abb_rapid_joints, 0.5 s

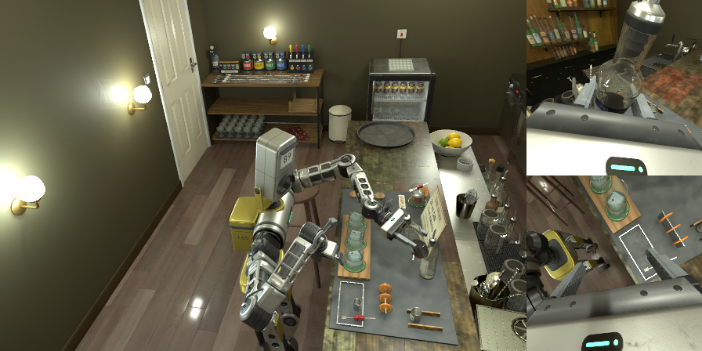R joints 132 82 -84 127 134 -93 -12, 276 -232 222, 18 46 -87, 94 -35 0, 110. L joints 107 15 -100 92 20 -38 73, 590 -116 231, 79 -60 -12, -60 -74 -29, 54. Torso joints 480. Base. Camera 361 -1300 1249, -22 82 -54, 98 20 -8
T_ROB_R: MoveAbsJ [131.9,82.5,-84.3,126.7,133.7,-93.4,-11.6], vmax, fine, tool0;
T_ROB_R: g_MoveTo 110.0;
T_ROB_L: MoveAbsJ [106.8,15.1,-99.8,92.0,20.2,-37.6,73.5], vmax, fine, tool0;
T_ROB_L: g_MoveTo 53.5;
Set_torso [479.9];
Set_base [0.0,0.0,0.0];

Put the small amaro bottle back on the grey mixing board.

T_ROB_R: MoveAbsJ [132.0,82.5,-84.3,126.7,133.7,-93.4,-11.7], vmax, fine, tool0;
T_ROB_L: MoveAbsJ [110.4,-2.5,-98.5,67.1,43.8,-47.2,70.1], vmax, fine, tool0;
T_ROB_L: g_MoveTo 43.3;
